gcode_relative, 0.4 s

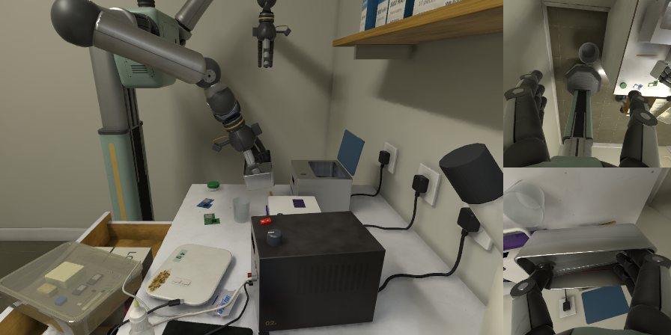R 490 -438 135, 45 17 -88, -2 98 19, 95, tips 0 -60 146, 23 52 147, 0 52 147, -23 52 147. L 517 -26 431, 0 0 -100, 0 -100 0, 126, tips 0 76 145, 23 -74 147, 0 -74 147, -23 -74 147. Camera 481 -1253 427, -2 94 -34, 100 2 0

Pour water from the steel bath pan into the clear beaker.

T1 G91 G1 X-7.3 Y-1.3 Z-4.5 A0.2 B-0.4 C0.0 S126.1
